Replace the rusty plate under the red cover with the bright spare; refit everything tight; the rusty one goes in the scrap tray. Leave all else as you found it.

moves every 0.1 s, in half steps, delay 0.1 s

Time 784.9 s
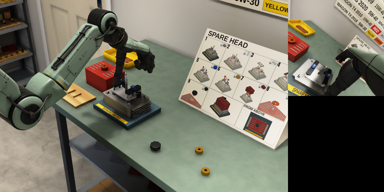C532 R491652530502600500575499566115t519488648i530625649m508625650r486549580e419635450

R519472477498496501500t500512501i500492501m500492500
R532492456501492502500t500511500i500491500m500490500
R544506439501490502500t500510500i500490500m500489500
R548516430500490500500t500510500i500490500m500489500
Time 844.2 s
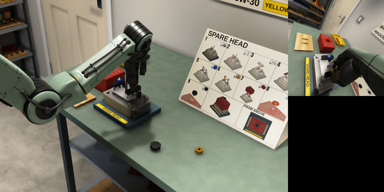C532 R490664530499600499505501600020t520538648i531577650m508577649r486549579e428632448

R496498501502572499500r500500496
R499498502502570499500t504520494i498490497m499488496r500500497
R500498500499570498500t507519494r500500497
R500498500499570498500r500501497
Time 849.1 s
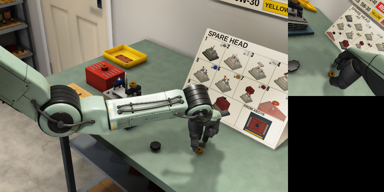C532 R544686476500600500547500588036t519528649i531584650m508584650r486548579e450623427

R502512501
R502524501t500501500m500499500
R502528501t500505500i500496500m500495500
R502526499i500493500
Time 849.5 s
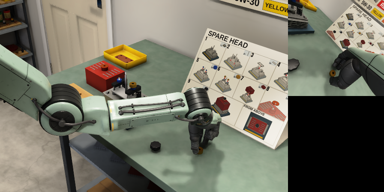C532 R544691476500600500548500588034t520529649i531583650m508582650r486548579e451622428

R500518500t500505500i500491500m500495500
R500514500t500504500i500496500m500495500
R500508500t500504500i500496500m500495500
Rt500504500i500498500m500497500
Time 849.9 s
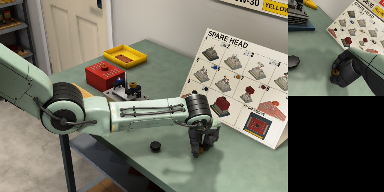C532 R544694476500600500548500588022t520534649i531576650m508576650r486548579e452621428

Rt500502500i500499500
Rt501511497i499496499m500495498r500501498
Rt501520494i498491497m500491496r500500496
R498490501t501520494m500490496
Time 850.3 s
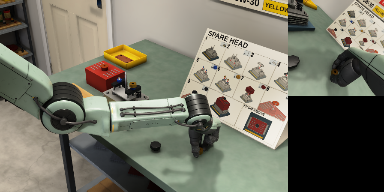C532 R544694476500600500548500588018t520537648i531574650m508574650r486549578e452622428

R498470501500498500500t501519494i499490497m499490496r500500497
R497440505500492500500r500500497
R492418508500486500500t500517495r500500497
R482408517500482500500t500515496i499492498m500491497r500501497
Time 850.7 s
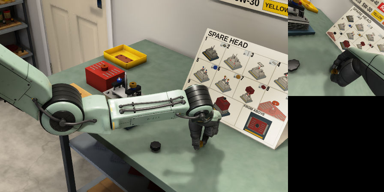C532 R544684476500600500544500590016t520538648i531573650m507573649r486549574e451622428

R472408528500480500500t500514496m500492497r500501497
R463416541501480502500t500513496i499494498m500493497r500501497
R453426550501482502500t500510497i499495498m500495498r500501497
R445436558501482502500t500508498i499496499m500496498r500501497
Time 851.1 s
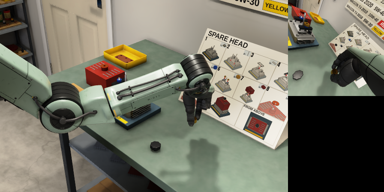C532 R536663485501600500529500596017t520537648i531573650m508573650r486550570e450623431

R436448564499480502500t500507498i499497499r500501498
R433460567499480502500t500508498r500502499
R431468570501480502500i499496499
R428474573501480502500t500510498
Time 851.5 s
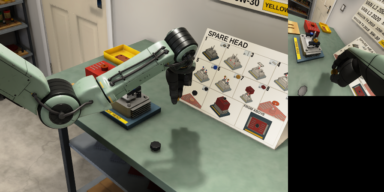C532 R521654499501600500515500599017t520537648i531573650m508574650r486552568e446624438

R428478573501480502500t500511497i499495498m500495498
R428482573501482502500i499494498m500494498
R430482572501482502500
R430484572501480502500
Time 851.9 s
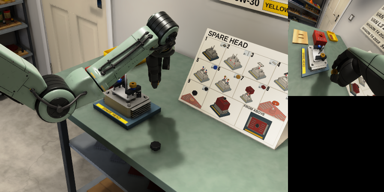C532 R505649515501600500500500600017t520537648i531573649m508574650r486552568e441625445

R430484572501480502500
R428486573500482500500
R428488573500482500500
R431494570501482502500
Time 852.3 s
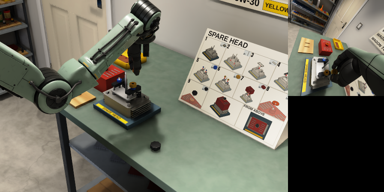C532 R489647532501600499485501599017t520537648i531573649m508574650r486552568e437624454

R436500564502482501500
R447514551502486501500
R464526534500490500500
R482538517500494500500
